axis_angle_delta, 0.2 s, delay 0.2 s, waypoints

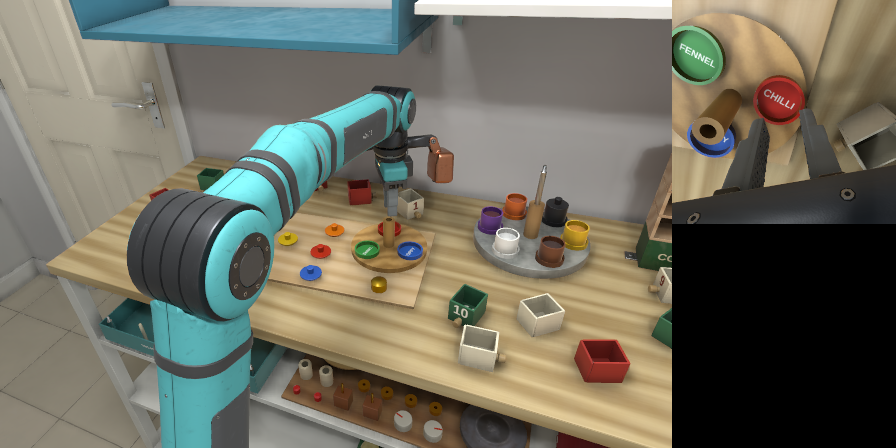R 725 -265 81, 0 -1 -100, 98 18 0, 28. Camera -154 -244 641, 82 10 -57, 8 -100 -6

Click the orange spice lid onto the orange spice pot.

position: 0.1 11.5 0.0; rotation: 0.10 -0.04 0.99 4.4
